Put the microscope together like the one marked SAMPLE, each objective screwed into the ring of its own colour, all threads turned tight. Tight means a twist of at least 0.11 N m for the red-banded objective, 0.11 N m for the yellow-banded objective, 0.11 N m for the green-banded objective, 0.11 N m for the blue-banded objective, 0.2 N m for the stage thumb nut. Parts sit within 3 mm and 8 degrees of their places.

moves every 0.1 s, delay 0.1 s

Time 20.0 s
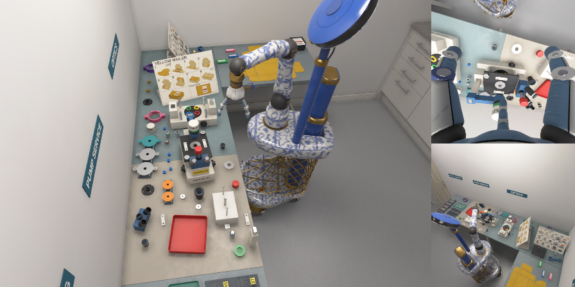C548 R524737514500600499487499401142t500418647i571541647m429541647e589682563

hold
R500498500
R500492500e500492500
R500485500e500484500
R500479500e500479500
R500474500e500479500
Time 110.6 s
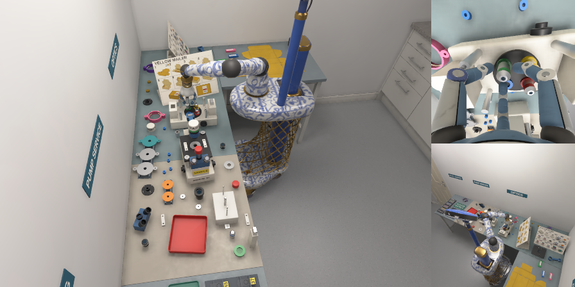C548 R456794591495600502588505452038t500473646i524514647m477513646e520700547

R501494500501452499500e501485509
R501492501502443499500
R500493500503443499500
R500496500502443499500
R500498500502442499500e500484515
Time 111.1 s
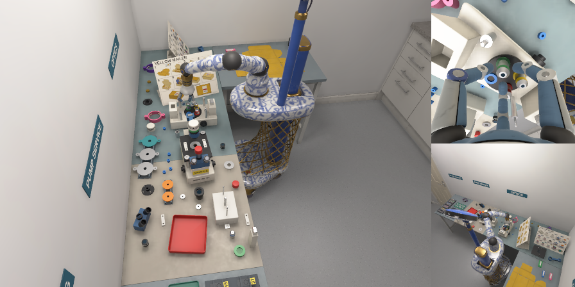C548 R456791591495600502588503547038t500473646i524514647m477513646e521690554

R500499500502442499500
R500500500502442499500
R500500500502443499500
R500499500502443499500e499487515
R500499500502443499500
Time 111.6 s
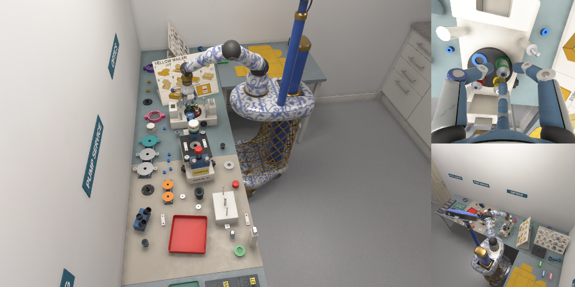C548 R456791591495600501500499600038t500473646i524514647m477513646e520682563

R500500500502442499500
R500500501502443499500
R500499501502442499500
R500499500502443499500e498491517
R500500500502443499500
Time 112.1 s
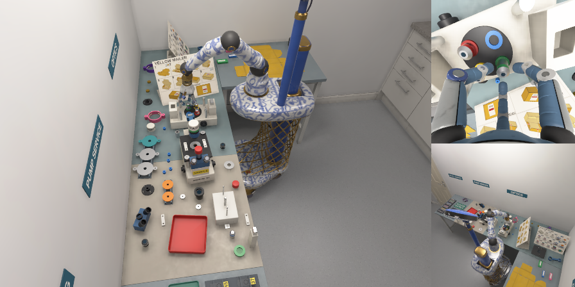C548 R456791592495600501412495546038t500473646i524514647m477513646e519676573

R500500500502443499500
R500500500502442499500
R501500500502442499500
R500499500503443499500
R500499500503443499500e498496514
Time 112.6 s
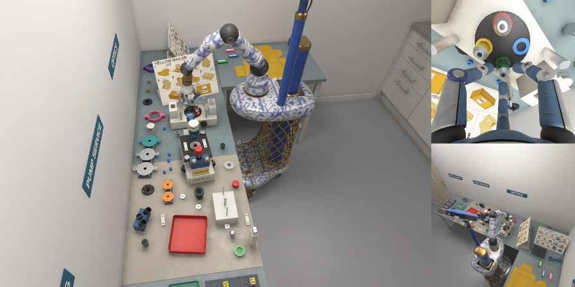C548 R456791592495600501412496453038t500473646i524514647m477513646e517672582

R500500500502443499500
R500500500502443498500
R500500500502443498500
R500500500502442499500
R500499500502443499500e499498514
